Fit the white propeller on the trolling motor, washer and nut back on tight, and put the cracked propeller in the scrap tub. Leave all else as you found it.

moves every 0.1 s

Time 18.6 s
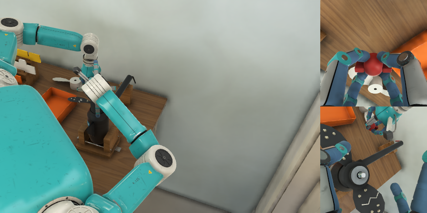C542 R461699487487564576599500517086t500450623i596500609m500549623r404500609e514690398 L447739537500600500477500403020t500516623i517500623m500482623r482500622e377672524

L500550499
L500548499
L500540499
L500530499
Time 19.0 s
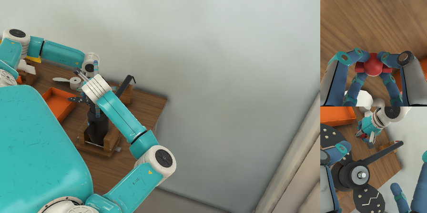C542 R461699486487564576599500517086t500450623i596500609m500549623r404500609e514690398 L447760537499600500477500403020t500516623i517500623m500482623r482500622e380682523

L499520499
L499512499500500499500
L500508499
L500507500
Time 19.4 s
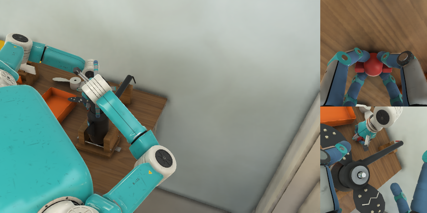C542 R461699486487564576599500517086t500450623i596500609m500549623r404500609e514690398 L446768536500600500477500403020t500516623i517500623m500482623r482500622e381686523

L500504500
hold
hold
R501512497t500504500m500495500 Lt500483491i477500487m500524486r523500487
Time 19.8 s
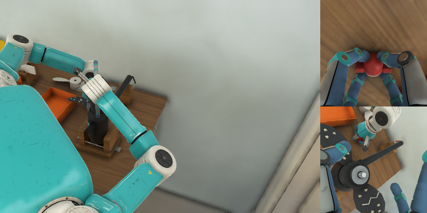C542 R461699486487564576599500517086t500450623i596500609m500549623r404500609e514690398 L447769536500600501477501403020t500516623i517500623m500482623r482500622e381687523

R502524494t500512500m500488500 Lt500494497i492500496m500509496r508500496
R502524495m500488500 Lt500501500i501500500m500499500r499500500
R500517498t500512500m500488500 Lt500502500i502500500m500498500r498500500
R499509500t500512500m500488500 Lt500503500i503500500m500497500r497500500
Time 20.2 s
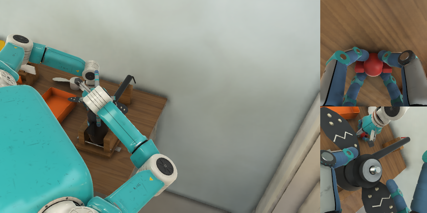C542 R462709485487564576599500517060t500463623i596500609m500537623r404500609e515696395 L447769537500600501477501403025t500518623i519500623m500480623r480500623e381687523

Rt500512500m500488500 Lt500504500i504500500m500496500r496500500
Rt500512500m500488500 Lt500513500i513500500m500487500r488500500
Rt500508500m500491500 L499496499t500520500i520500500m500481500r481500500
Rt500508497i499500500m500489496r501500500 L499487499t500525500i525500500m500475500r474500500
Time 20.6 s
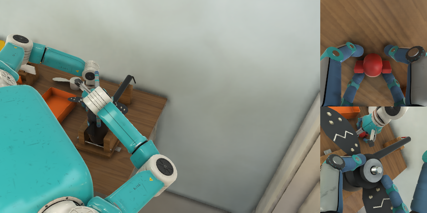C542 R462709485487564576599500517035t500477623i596500609m500524623r404500609e515696395 L446768536500600500477500403053t500533623i532500623m500466623r467500623e381687523

Rt500503500i501500499m500497500r499500499 L500476500t500519500i520500500r480500500
Rt500506498i500500499m500492497r500500499 L500464501r488500500
R499497499t500516493i499500500m500478490r501500500 L499456500500499500500m500495500
R499489499t500525485i497500502m500466477r503500502 L499450500500495501500
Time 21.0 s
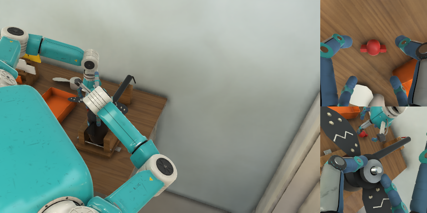C542 R462709485487564576599500517028t500479622i592500612m500521622r408500612e515696395 L446752537500600501479501402083t500548623i548500623m500452623r452500623e378680523

R499480499i496500503r504500503 L499448500500492501500
R501473498t500522487i496500503m500469480r504500503 L499447500500490500500e494474500
R504470495t500521489i497500502m500471482r503500502e503488502 L499447499500490500500e495474499
R514475485501502500500t500520489m500471483 L499447499500490500500
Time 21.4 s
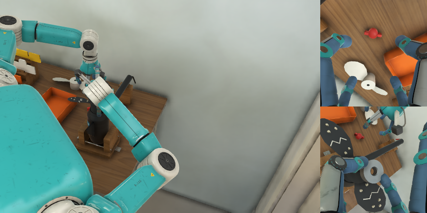C542 R463698483487564576599500517027t500480622i584500618m500521622r416500618e516691396 L447729536500600500493500400083t500548623i548500623m500451623r452500623e376668523

R525484475502503500500t500519490m500472484 L500447500500489500500
R534491468503504501500i501500499r499500499 L500447499500489501500
R537493464503504501500m500473484 L501447496500489501500
R538493463503504500500t500518491e528512464 L503450488500488500500
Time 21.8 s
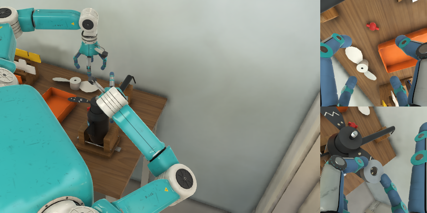C542 R478694469491561579599500511027t500480622i581500620m500521622r419500620e528693385 L447706535500600500510500401083t500548623i548500623m500451623r452500623e376660523

R537493464503504500500m500474485 L505455479500487500500
R536494465503504500500 L508466467501487500500
R533494467503504500500 L511478458501488500500
R527495474502503500500 L513488453500488500500
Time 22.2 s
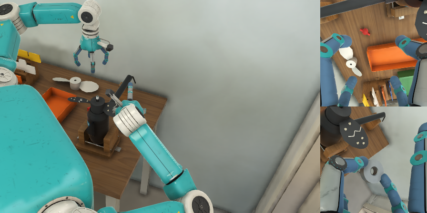C542 R494692454496557582600500505028t500480622i581500620m500521622r419500620e538697368 L452694520500600501529501404083t500548623i548500623m500451623r452500623e380656523

R519496481502503500500t500517491m500475486 L513495451500489500500
R510497490 L513499450500490500500e524498502
L513500450500489499500
L513501452500490499500
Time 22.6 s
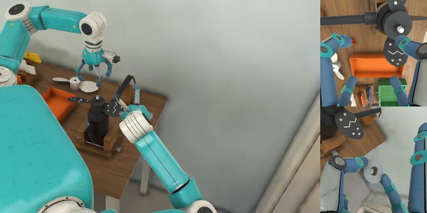C542 R498691451498556583600500503028t500480622i581500620m500521622r419500620e541697362 L458694498500600501543501410083t500548623i548500623m500451623r452500623e391656524

Rt500516492m500476487 L512505457500491500500
L508514469499493500500
R499499499 L505524481499496499500
L501530491
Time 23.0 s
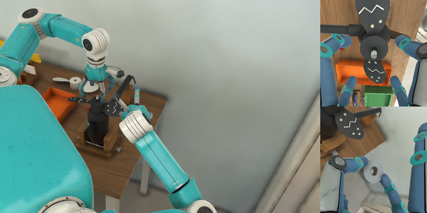C542 R498691451498556583600500503028t500480622i581500620m500521622r419500620e541697362 L462702486500600500551500414083t500548623i548500623m500451623r452500623e401659524

L500531497500499500500
L499526500
L499519500
L499509499
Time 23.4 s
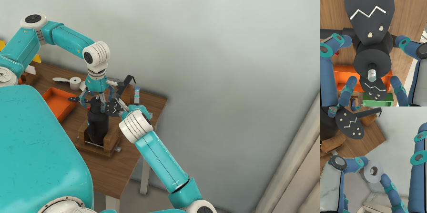C542 R498691451498556583600500503028t500480622i581500620m500521622r419500620e541697362 L462713486500600500551500414083t500548623i548500623m500451623r452500623e401665525

hold
hold
L499499500
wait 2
L500500501t500492500i491500500m500508500r509500500
L500501502t500488500i488500500m500512500r512500500
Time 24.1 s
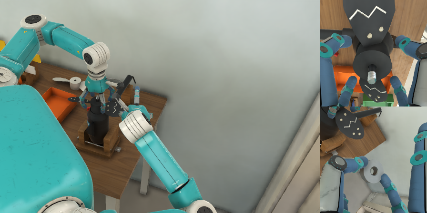C542 R498691451498556583600500503028t500480622i581500620m500521622r419500620e541697362 L462713486500600500551500414081t500547623i547500623m500452623r453500623e401666525

L499502501t500488500i488500500m500512500r512500500
L499501500t500488500i488500500m500512500r512500500
Lt500497499i496500499m500504499r504500499
Lt500487496i482500495m500518495r518500495
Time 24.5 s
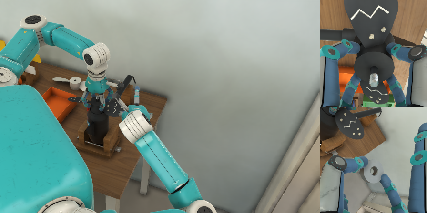C542 R498691451498556583600500503028t500480622i581500620m500521622r419500620e541697362 L462714487500600500551500414054t500533623i534500623m500465623r466500623e401666525

Lt500496500i495500500m500505500r504500500
Lt500489497i486500496m500515496r514500496
L500493499t500479492i472500488m500527488r528500488
L499488499t500473487i464500480m500536480r537500480
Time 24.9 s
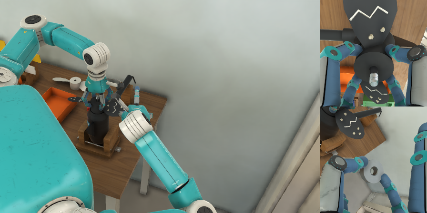C542 R498691451498556583600500503028t500480622i581500620m500521622r419500620e541697362 L462713487500600500551500414047t500530623i530500622m500470622r470500622e401666525

L499481500500497500500t500476489i467500483m500532483r533500483
L499474500500494500500t500478490i471500485m500529486r530500485
L500466500500491500500t500480492i473500488m500526488r527500488
L499462500500489500500t500482493i475500489m500525489r526500489
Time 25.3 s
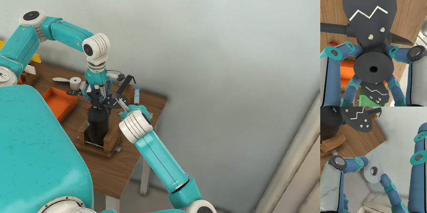C542 R498691451498556583600500503028t500480622i581500620m500521622r419500620e541697362 L462703486500600500558500419046t500530622i530500622m500470622r470500622e401661524

L494461502501487500500m500524490r525500489
L488464506501486500500t500483493i476500490m500523490r524500490
L473476513500485500500
L460488520500484500500i477500490e447485497
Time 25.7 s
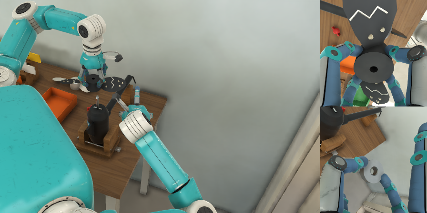C542 R498691451498556583600500503028t500480622i581500620m500521622r419500620e541697362 L456689490500600500574500432046t500530622i530500622m500470622r470500622e395653523

L452496523500483500500
L451498523500484500500
L452498523500484500500
L452498523500484500500
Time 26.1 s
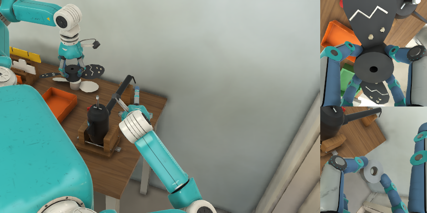C542 R498691451498556583600500503028t500480622i581500620m500521622r419500620e541697362 L435688500500600500588500453046t500530622i530500622m500470622r470500622e366647517

L452499523500484501500
L452502523500484501500
L455507522500483500500
L459513520500482500500e468485461
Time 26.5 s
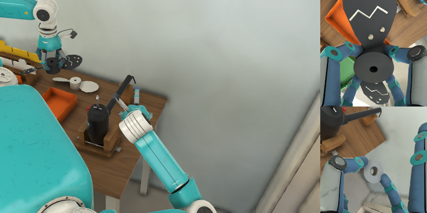C542 R498691451498556583600500503028t500480622i581500620m500521622r419500620e541697362 L415690510500600500597500476046t500530622i530500622m500470622r470500622e343638499

L466521516500482500500e479491471
L472529514500481500500
L479537510500481500500
L486543506500482500500
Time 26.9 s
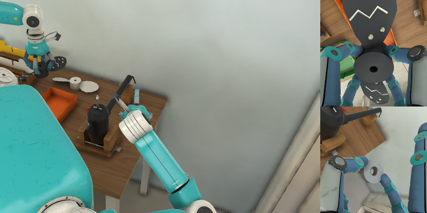C542 R498691451498556583600500503028t500480622i581500620m500521622r419500620e541697362 L402703517500600500600500505046t500530622i530500622m500470622r470500622e337634489

L492548503500483500500
L497551501501484500500
L499551500501484500500
L500550499500484500500
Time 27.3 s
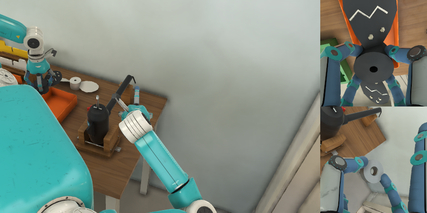C542 R498691451498556583600500503028t500480622i581500620m500521622r419500620e541697362 L400726518500600500595500530046t500530622i530500622m500470622r470500622e341636495

L500546499500486500500
L500539499500488500500
L500528499501490500500
L500518499501493500500
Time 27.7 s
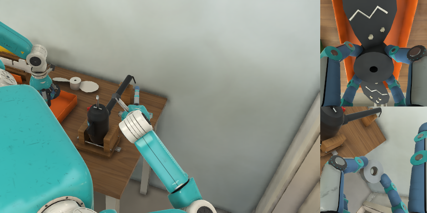C542 R498691451498556583600500503028t500480622i581500620m500521622r419500620e541697362 L400744518499600500588501547046t500530622i530500622m500470622r470500622e346643504

L500508500
hold
hold
L499498499
L500500499
